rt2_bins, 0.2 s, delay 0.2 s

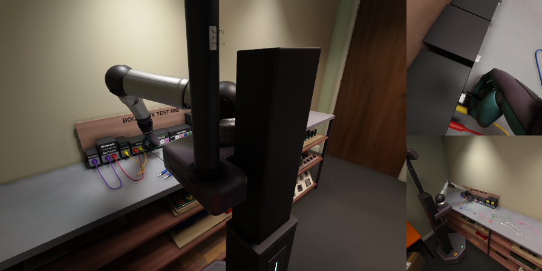R 676 63 31, 32 43 -85, -4 -88 -47, 0, tips 18 35 106, 19 56 108, 7 46 62, -10 44 55, -22 42 50. Base. Camera -328 346 515, 76 -52 -38, -58 -82 -3

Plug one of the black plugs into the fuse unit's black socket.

0 131 128 129 128 131 122 255 128 131 125 129 125 125 128 128 128 128 128 128 128 127 129 128 128 128
